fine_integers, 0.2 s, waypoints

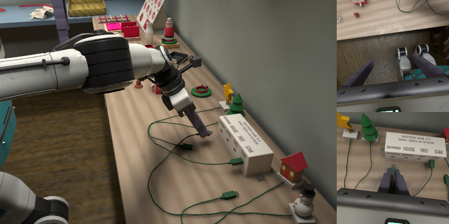R 628 10 49, 50 -4 -87, -8 -100 0, 15. L 282 230 299, 0 0 -100, 0 -100 0, 128. Base. Camera 338 -700 568, 22 83 -51, 97 -26 0
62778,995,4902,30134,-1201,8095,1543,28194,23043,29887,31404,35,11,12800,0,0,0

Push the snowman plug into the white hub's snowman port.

64909,1287,4759,30308,-282,8141,28,28262,23060,29885,31403,36,8,12800,51,-1,0
